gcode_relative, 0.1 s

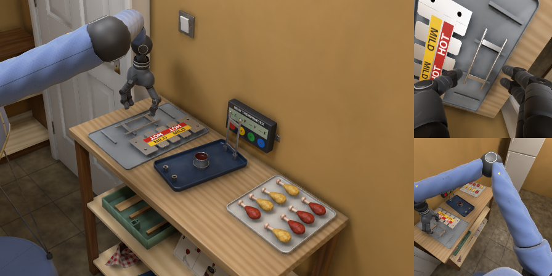R 652 194 88, -4 1 -100, -85 52 4, 83, tips 0 -56 177, 15 50 178, -15 50 178. Base. Camera 699 -1428 1103, 11 81 -58, 99 -9 6

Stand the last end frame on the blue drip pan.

G91 G1 X-1.0 Y-1.5 Z-5.2 A-0.7 B-0.1 C-5.5 S76.4
M100 (thumb) 0.0 -4.3 0.0
M100 (index) 0.0 -2.6 0.0
M100 (middle) 0.0 -3.5 0.0
